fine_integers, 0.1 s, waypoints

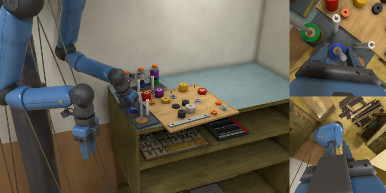R 239 -239 124, 0 0 -100, -15 -99 0, 30. L 284 243 46, 21 43 -88, 90 -44 0, 56. Base. Camera 623 -1094 808, -19 87 -46, 98 20 -1
23912,-23924,12432,-31312,2367,-8,3015,28364,24277,4642,-23911,-14828,-6075,5630,0,0,0

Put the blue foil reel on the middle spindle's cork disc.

23984,-23897,12390,-31312,2366,-5,3015,28351,24287,4695,-23829,-14992,-6037,6133,24,12,3
